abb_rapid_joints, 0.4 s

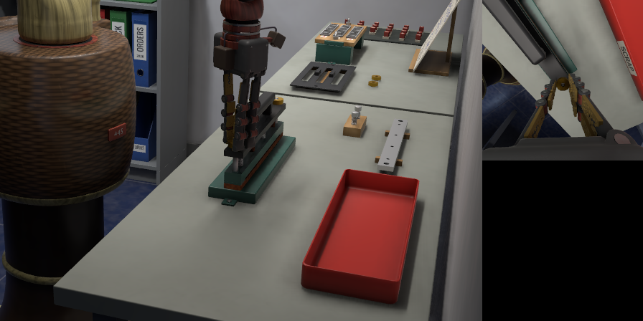R joints 14 19 33 90 -1 37 95, 578 -138 122, 0 -1 -100, 94 -33 0, 27. Torso joints 253. Base. Camera 1203 -1258 574, -45 82 -36, 87 49 5
MoveAbsJ [14.0,18.7,33.1,90.3,-0.5,37.5,95.5], vmax, fine, tool0;
g_MoveTo 27.3;
Set_torso [253.1];
Set_base [0.0,0.0,0.0];

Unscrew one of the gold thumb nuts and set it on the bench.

MoveAbsJ [14.2,18.6,33.1,90.3,0.1,37.5,39.3], vmax, fine, tool0;
g_MoveTo 19.6;
Set_base [0.0,-0.1,0.0];
